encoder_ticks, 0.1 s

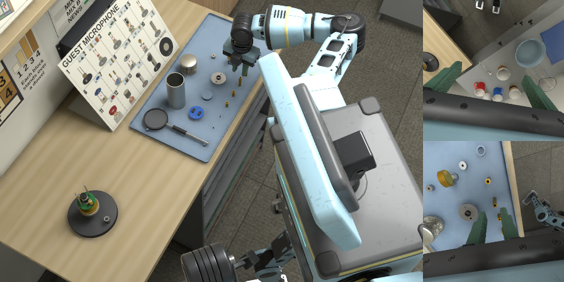R joints 104 140 -108 114 80 -78 -70, 34 -639 95, -1 0 -100, -72 69 0, 25. L joints 120 33 -68 107 -61 115 -96, 336 144 454, 0 0 -100, 0 100 0, 110. Torso joints 511. Base. Camera 388 359 1464, -12 -48 -87, -97 24 1
3233,3643,816,3345,2957,1159,1246,25,3414,2427,1277,3264,1355,3358,953,110,511,0,0,2048

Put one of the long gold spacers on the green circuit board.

3238,3640,795,3340,2948,1175,1248,25,3414,2426,1277,3263,1355,3358,953,110,511,0,0,2048
